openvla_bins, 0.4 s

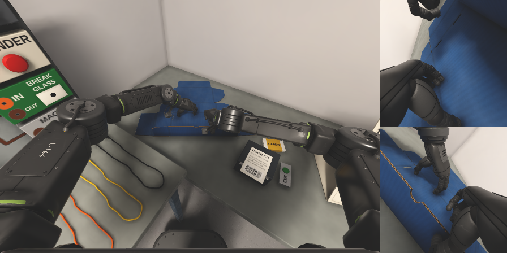R 79 -7 643, -5 51 86, -26 -84 48, 30, tips 13 9 91, 13 67 91, 5 37 62, -9 34 56, -18 33 50. L -17 -59 745, -3 43 90, -98 15 -11, 67, tips 9 1 104, 15 -79 104, 3 -78 105, -10 -79 102, -24 -80 90. Base. Head 0 50. Camera 544, 0 -65 -76

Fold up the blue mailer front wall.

128 118 141 128 128 128 86 129 129 128 128 128 128 128 128 128 128 128 128 128 128 128 128 129 129 128 128 128 204 128 128 128 128 128 128 128 128 128 128 128 128 128 128 128 128 128 128 128 128
